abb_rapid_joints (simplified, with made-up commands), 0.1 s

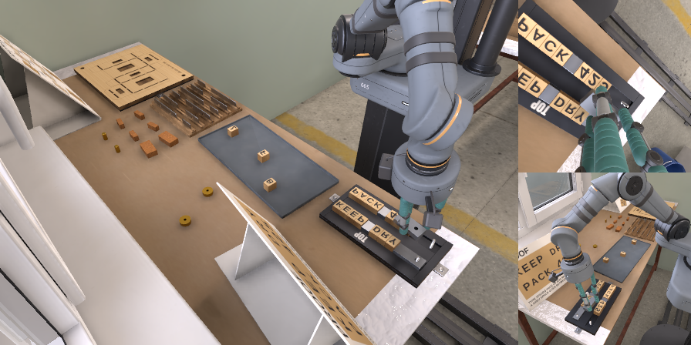R joints 12 -61 41 90 -6 69 120, 406 286 878, -25 0 -97, -96 11 25, 38. Torso joints 721. Base. Camera 948 442 1474, -48 -55 -69, -74 68 -3
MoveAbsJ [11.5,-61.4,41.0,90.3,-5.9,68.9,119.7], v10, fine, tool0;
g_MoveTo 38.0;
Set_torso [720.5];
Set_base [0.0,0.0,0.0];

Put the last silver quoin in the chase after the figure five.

MoveAbsJ [9.6,-62.5,42.6,89.5,-3.6,67.9,116.5], v300, fine, tool0;
g_MoveTo 29.1;
Set_base [0.0,0.1,0.0];
